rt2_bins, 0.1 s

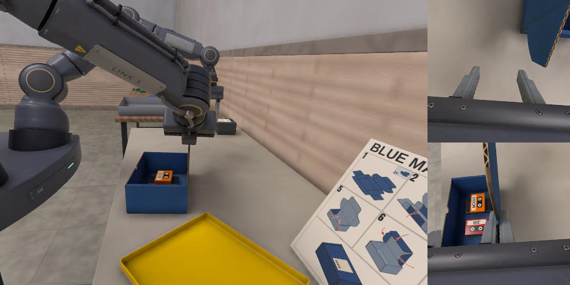R 517 -6 208, 0 78 -63, 100 0 0, 2. L 577 292 197, 0 -21 -98, -100 0 0, 58. Base. Camera 524 -588 397, 9 94 -32, 100 -8 6

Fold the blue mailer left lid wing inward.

0 128 128 128 128 128 128 255 128 124 126 126 129 128 121 128 128 128
